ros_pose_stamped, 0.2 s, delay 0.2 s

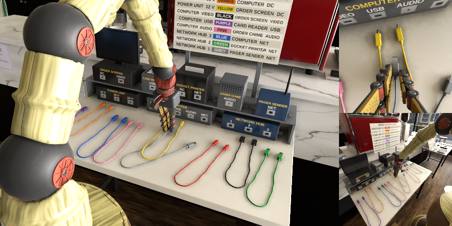R 633 257 34, 18 5 -98, 25 -97 0, 14. Base. Camera -83 -434 682, 62 60 -51, 71 -70 3
pose: {position: {x: 0.6326, y: 0.2573, z: 0.0339}, orientation: {x: -0.987, y: -0.128, z: -0.094, w: 0.011}}
gripper: {position: 0.0138}
base: {forward: 0.0000, left: 0.0000, turn_left: 0.000}

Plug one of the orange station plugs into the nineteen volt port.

pose: {position: {x: 0.6329, y: 0.2574, z: 0.0243}, orientation: {x: -0.987, y: -0.130, z: -0.094, w: 0.012}}
gripper: {position: 0.0000}
